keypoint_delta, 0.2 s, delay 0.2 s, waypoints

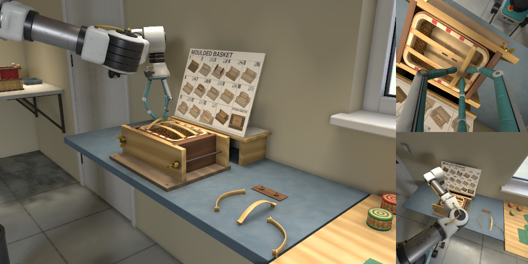R -136 320 1276, 6 100 -6, -64 9 76, 28, tips 0 -21 199, 17 10 199, -17 10 199. Base. Camera 483, 0 28 96, 100 0 0

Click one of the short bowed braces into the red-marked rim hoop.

R514486485488503510488497510t500500500i500500500m501500500 B500501500
